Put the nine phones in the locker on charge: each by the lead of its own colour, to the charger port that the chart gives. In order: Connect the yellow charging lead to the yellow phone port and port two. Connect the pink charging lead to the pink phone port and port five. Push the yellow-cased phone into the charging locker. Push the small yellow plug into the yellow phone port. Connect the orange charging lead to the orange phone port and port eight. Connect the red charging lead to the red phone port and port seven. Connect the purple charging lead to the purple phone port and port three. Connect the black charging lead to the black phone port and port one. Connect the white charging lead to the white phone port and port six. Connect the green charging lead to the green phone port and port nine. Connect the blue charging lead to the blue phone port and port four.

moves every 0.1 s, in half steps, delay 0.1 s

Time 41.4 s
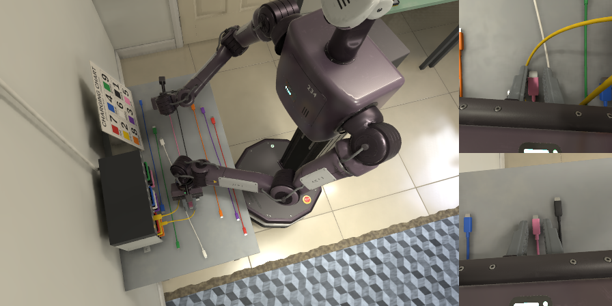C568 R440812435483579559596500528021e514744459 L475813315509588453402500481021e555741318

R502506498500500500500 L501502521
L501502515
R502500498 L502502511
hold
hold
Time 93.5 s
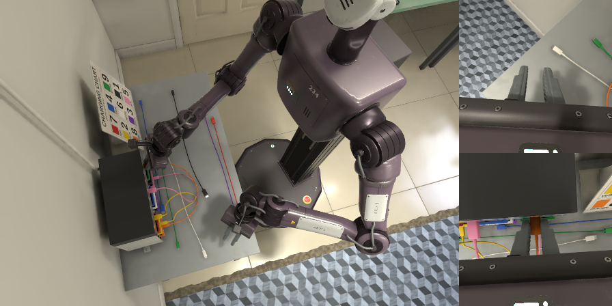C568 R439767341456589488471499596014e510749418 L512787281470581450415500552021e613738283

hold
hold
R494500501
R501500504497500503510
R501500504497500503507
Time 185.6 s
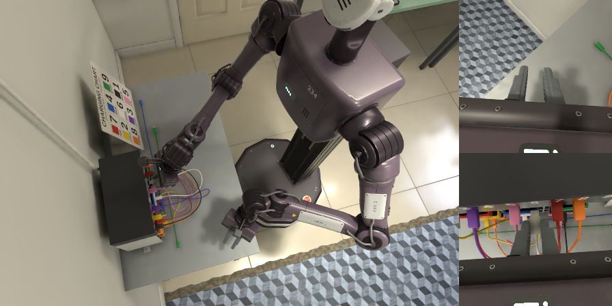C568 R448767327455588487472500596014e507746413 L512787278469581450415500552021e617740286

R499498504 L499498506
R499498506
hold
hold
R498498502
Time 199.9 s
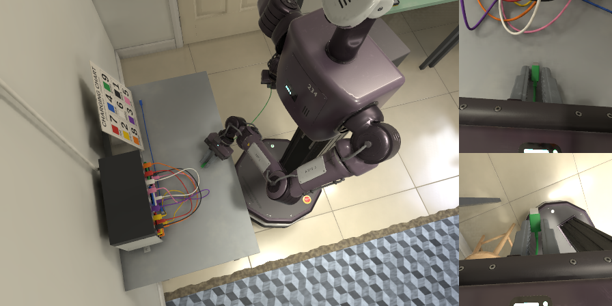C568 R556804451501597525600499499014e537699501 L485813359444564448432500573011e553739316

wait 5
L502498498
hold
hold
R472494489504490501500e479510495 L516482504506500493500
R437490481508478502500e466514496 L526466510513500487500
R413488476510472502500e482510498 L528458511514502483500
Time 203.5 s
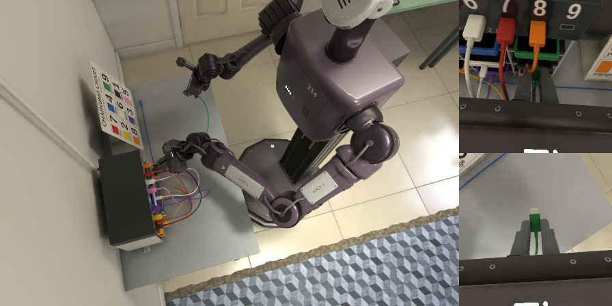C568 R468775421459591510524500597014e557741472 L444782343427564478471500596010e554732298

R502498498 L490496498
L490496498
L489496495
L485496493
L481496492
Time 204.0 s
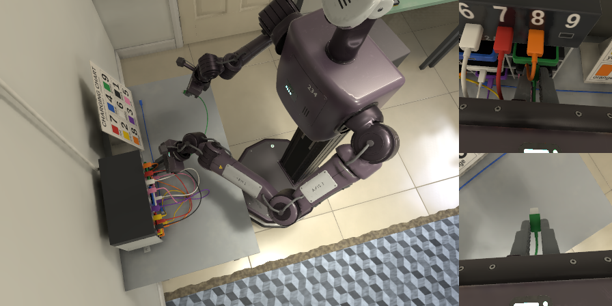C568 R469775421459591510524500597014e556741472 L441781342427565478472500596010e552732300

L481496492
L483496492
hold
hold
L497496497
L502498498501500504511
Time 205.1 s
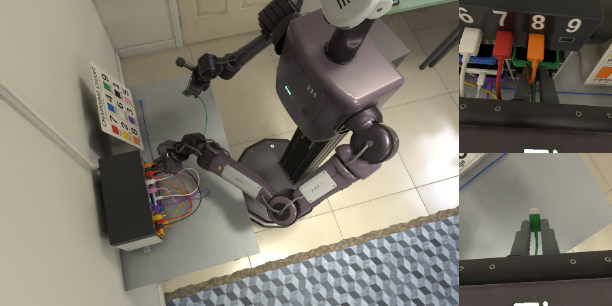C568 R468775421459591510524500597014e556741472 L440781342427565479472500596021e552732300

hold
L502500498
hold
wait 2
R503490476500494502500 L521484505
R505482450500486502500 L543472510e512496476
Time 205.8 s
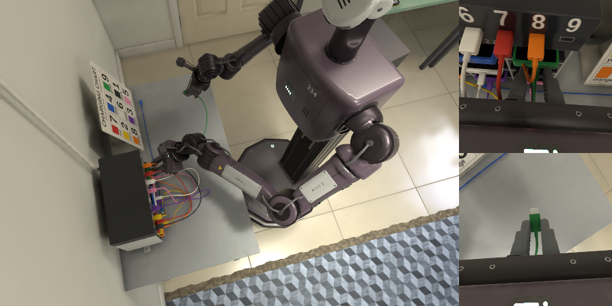C568 R468775421459591510524500597014e556741472 L440781342427564479472500596021e552732300

R507478434502482502500 L564472515e519496470
R507476426500482502500 L581480521e526500469
R505474423500482502500 L595490526
R505474423500482502500 L600494527
R503476423500482500500 L602496528
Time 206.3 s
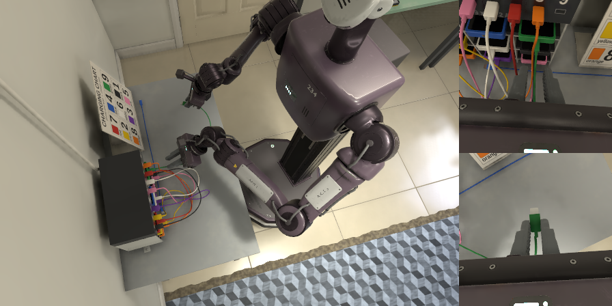C568 R469770403456590504509500600014e539741475 L458776347426564479472499596021e559732291

R501478422500482500500 L603496526
R497478421498480502500 L604498514498496500500
R496482421498480502500 L600502494500490498500
R491484422500482502500 L586508458501482494500
R485486423500484502500 L566514425502476492500
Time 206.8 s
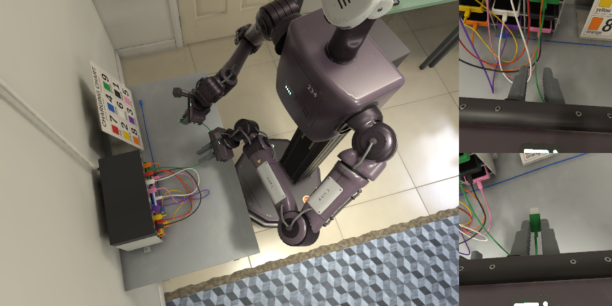C568 R468764380455589495490500599014e523748458 L488776351428565476467499594021e560722281

R481490422500484502500 L549516404502472490500
R479492423500484502500 L536516395504470491500
R473494430498484502500 L530518394504470493500
R467496439498486502500 L530516396504470493500
R459500454498492502500 L530516398506472493500
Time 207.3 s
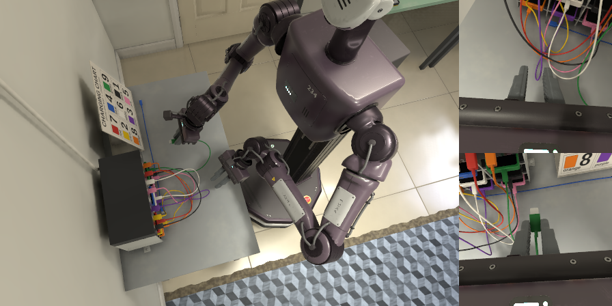C568 R462762359455589489475500597014e517751439 L499780324443572461443500582021e581724271

R452502466500496502500 L527516400506472493500
R450504476 L527516400506472493500
R448504484 L527516400506472493500
R453506489 L527516400505472495500
R463510492 L526514403505472495500
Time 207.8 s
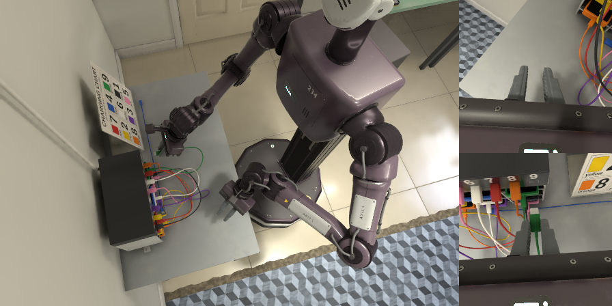C568 R448763351455588487472500596014e514751429 L507785295460578453424500564021e608734277

R470514495 L521510425505478497500
R478514497 L516508450502484498500
R488506499 L507502477
R496500501 L501498494
hold
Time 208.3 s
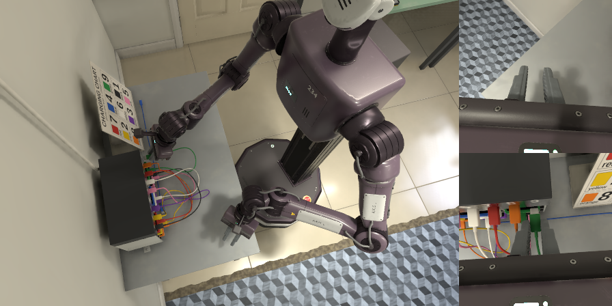C568 R442766349455588487472500596014e514751426 L512788280469581450415500552021e615739284

hold
hold
hold
L499498504
R501498504
L499498504
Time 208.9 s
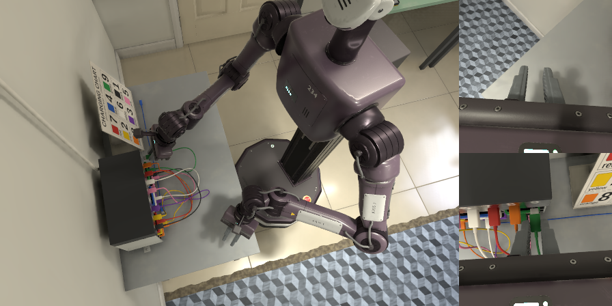C568 R442766349455588487472500596014e514751426 L511787280469581450415500552021e615739284

hold
hold
hold
R496500501498498500500
R489500502
R490500500
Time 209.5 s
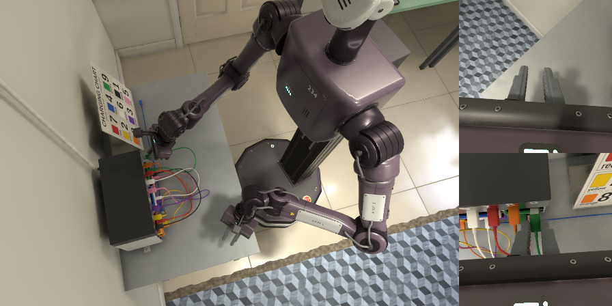C568 R441766349455588486471500596014e514751426 L511787281469581450415500552021e614739284

R488498497
R482498496
R475498494
R475498494
R479498495
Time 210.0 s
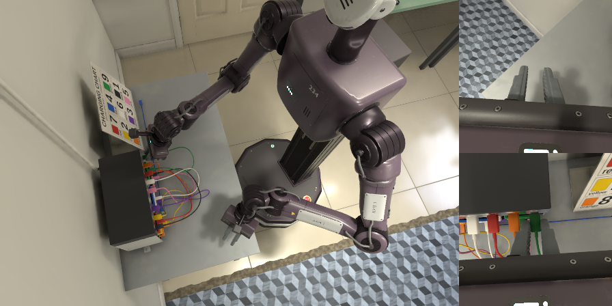C568 R438767349457589487471500596014e513750422 L512787281469581450415500552021e614739284

hold
hold
hold
R480498497
R482496498
R481496496
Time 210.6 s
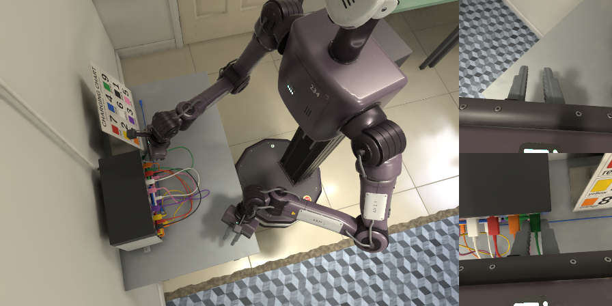C568 R438767349458590487471500596014e513750421 L512787281469581450415500552021e614739284

R477496495
R477500495496500507500
R476502497
R474500496
R472498496
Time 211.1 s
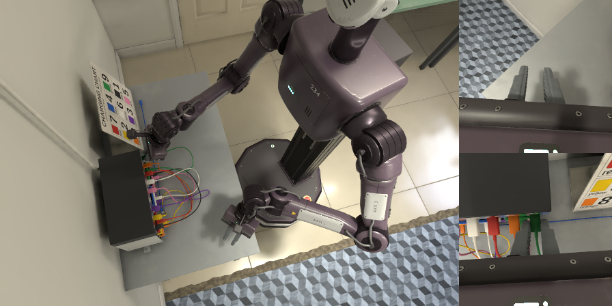C568 R438767349458590488471500596014e513750421 L512787281468580450415499552021e614739284

hold
R473498494
hold
hold
R486498499
R498500502496500509510
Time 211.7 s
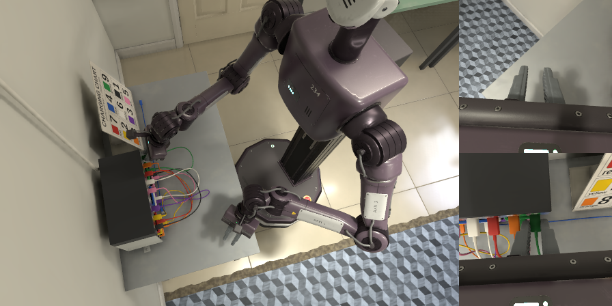C568 R438766349458590488471500596014e513750421 L512787281468580450415500552021e614739284

R502500502497500505507
hold
hold
hold
R502498502
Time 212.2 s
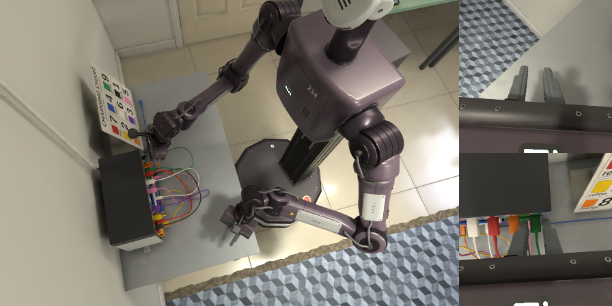C568 R438767348456589486471500596021e513751423 L511787280469581450415500552021e614739284

R502496502500500502500
R503498503
hold
hold
hold
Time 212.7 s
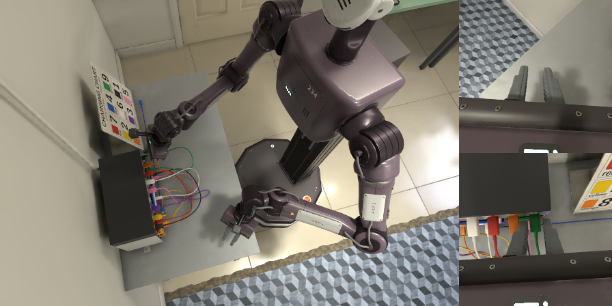C568 R438767349455588486471500596021e513751424 L511787281469581450415500552021e614739284

R519482506
R542466514500500502500
R567470522498500508500
R584484527497500514500
R593492532494500515500
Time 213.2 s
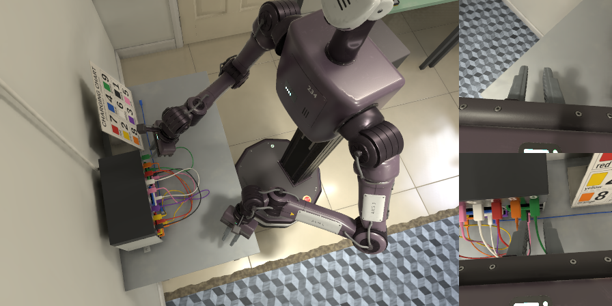C568 R449761352451586486471500596021e514751436 L511787280469581450415500552021e614739284

R595496534494502515500
R588506547497510514500
R572518564498518510500
R540528577499528504500
R512534583500534500500
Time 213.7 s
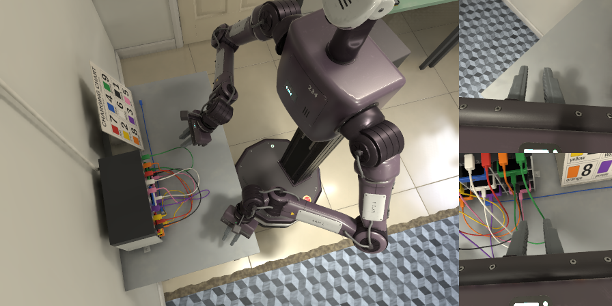C568 R470762363440579487478500598021e503738459 L511787281469581450415500552021e614739284

R498538582501536496500
R491538582499536494500
R489538582499536496500
R489538582501536496500
R488536579501536496500
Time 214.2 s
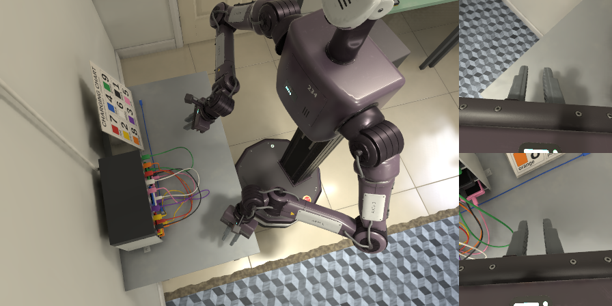C568 R469774388442581508515501599021e505728474 L511787281469581450415500552021e614739284

R488536579499536496500
R488538579499536496500
R486538579499536496500
R479536575498536498500
R465538570498536498500
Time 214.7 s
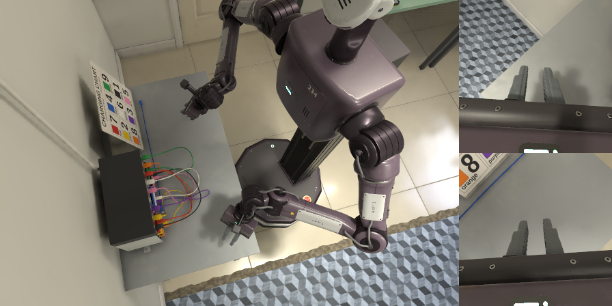C568 R465784410452584526548500588021e515728480 L511787281469581450415500552021e614739284

R447538562498534498500 L502500500
R430538554498532498500
R415536540498528498500
R408532526498522500500
R404528517498518500500
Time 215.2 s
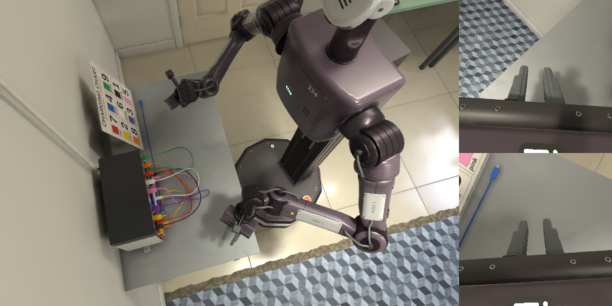C568 R449794424463585537570500571021e523740471 L511787281469581450415500552021e614739284

R402526514498518500500
R401524512498518500500
R403524511500516502500
R418518508498514502500
R437512504498510502500
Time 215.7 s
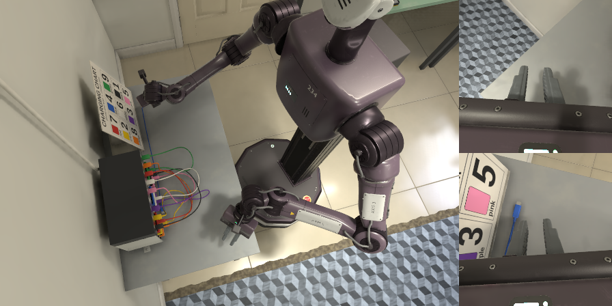C568 R420804429472586542583499556021e511747446 L511788281469581450415500552021e614739284

R466504498
R489496495500500502500
R498494498
hold
hold
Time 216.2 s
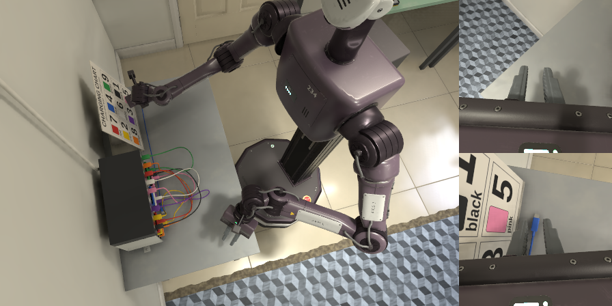C568 R414805429474587543585500552021e508747442 L511787281469581450415500552021e614739284

hold
R498496498
R499496496
hold
R502498500
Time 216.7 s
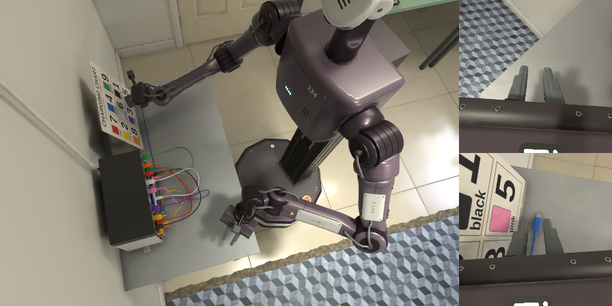C568 R413805429473587543585500553021e508747442 L511787281469581450415500552021e614739284

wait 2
R502500500 L502500500
Re497490493 Le497496505
Re498482489 Le497486505
Re499478487 Le497480503
R502498500e498482489 L502498500e497482503
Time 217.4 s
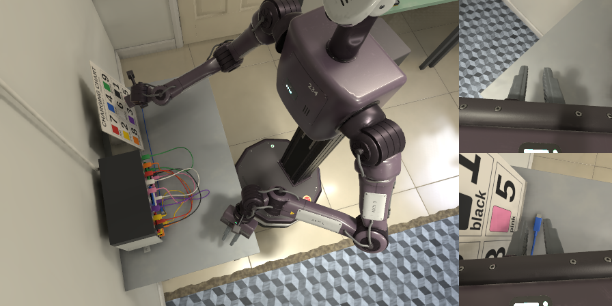C568 R413805429473586543585500553021e508744440 L511787281469581450415500552021e614735284

Re498488491 Le497492503
hold
hold
hold
R504498501502500500500
R504502501509500504500
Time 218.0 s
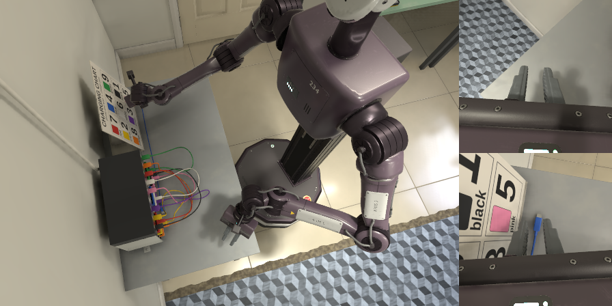C568 R413805429473587543585500553021e508742440 L511787281469581450415500552021e614734284

R502508502516500510500
R502510502522500513500
R502510502523498516500
R502512502525498516500
R502512502524498514500
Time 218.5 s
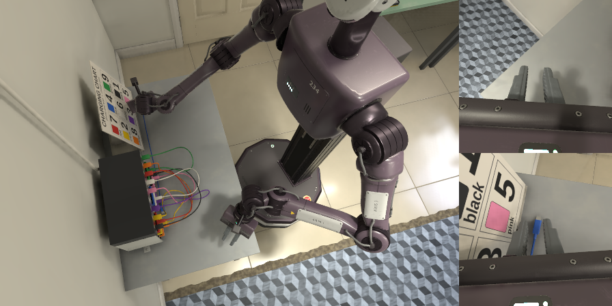C568 R413808429466576555585500553021e505740441 L511787281469581450415500552021e614734284

R501516504516500510500
R502520502509500506500
R502516498
R504508499502500500500
hold
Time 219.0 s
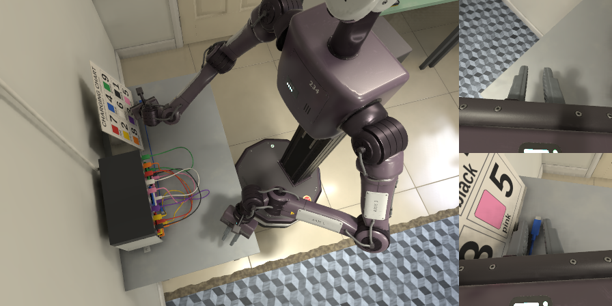C568 R413813429459565565584499554021e501739435 L511787281469581450415500552021e614734284

hold
R502498500500500502479
hold
hold
hold
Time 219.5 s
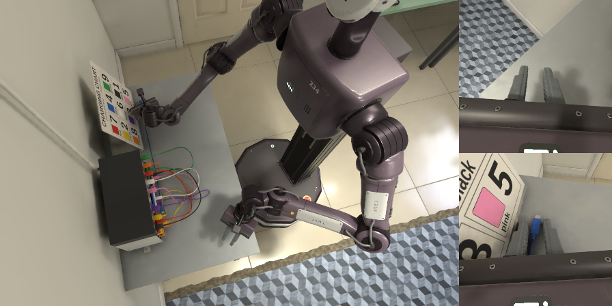C568 R413813429459564565584500554021e502739435 L511787281469581450415500552021e614734284

hold
hold
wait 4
R503498503
hold
hold
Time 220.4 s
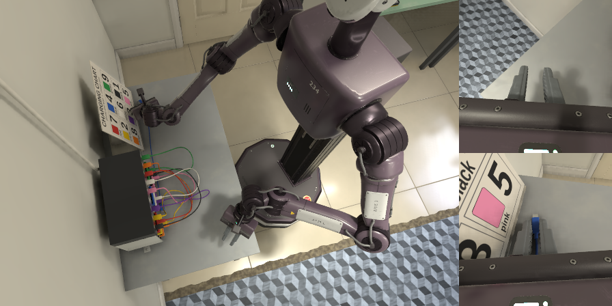C568 R413813430459564565584500554010e502739435 L511787281469581450415500552021e614734284

hold
R526478502498502498500 L502498500500500500504
R553460500497506497500
R582468492491514496500 L503498503
R603486482487520493500
R612494478488522491500
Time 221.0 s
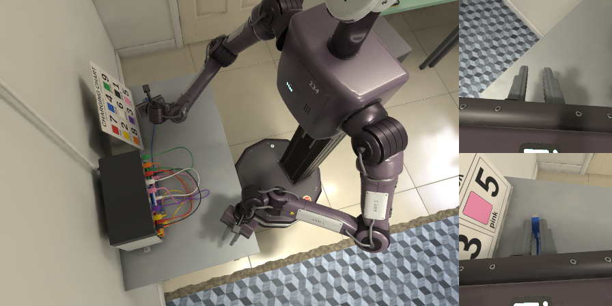C568 R427807428465569563588501548010e504738447 L511787281469581450415500553025e614734284

R610496476485524493500
R610496476485522493500
R610496476487520493500e502486535
R610496476489520495500e511490533
R611496474489518495500e516496528 L503500507
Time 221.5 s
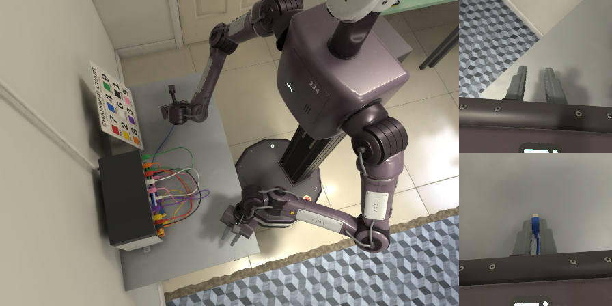C568 R456806422481579559595500530010e505735457 L511787281469581450415500552025e614734284

R609496474488516497500e523500526 L502504527502502498500
R609498474488514497500e528504523 L501508551502506498500
R607498473488512497500e527506518 L498512571502510498500
R607498473490512498500 L498514580502510498500
R606498475490512498500 L497514584503510497500
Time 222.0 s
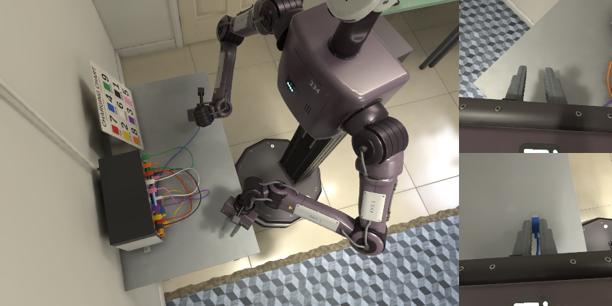C568 R483805415490585552598500518010e510735463 L511789291468582452417500556025e610733282

R604498475490512498500 L497514584503512497500
R607498479488512497500 L497514585505512497500
R607498488488512499500 L495514583505510497500
R607498500488510499500 L489514584504510499500
R606498512486508499500 L485514583502512498500
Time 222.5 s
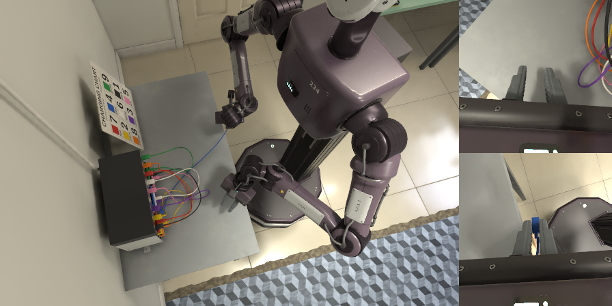C568 R512805410497590544600500507010e514735465 L509794313465584458423500564025e596734281

R601498525486506499500 L479514581503512497500
R598498537486504499500 L475514581505512497500
R594496546486502499500 L474516578505512497500
R593496550485502501500 L472516578503510497500
R591498552484502500500e503468533 L472514578503510497500
